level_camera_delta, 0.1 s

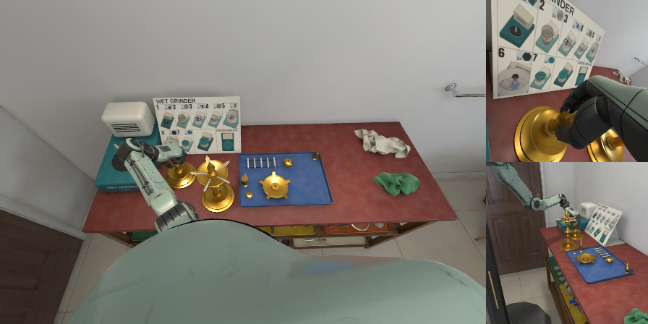R -317 820 532, -1 100 1, 75 0 67, 25, tips 21 32 148, 30 76 149, 8 75 149, -14 52 67. Base. Head -23 57. Camera 939, 0 84 55, 100 0 0

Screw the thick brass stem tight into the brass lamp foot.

R501499499499530500485t499512497i500495499m500493497r500500500
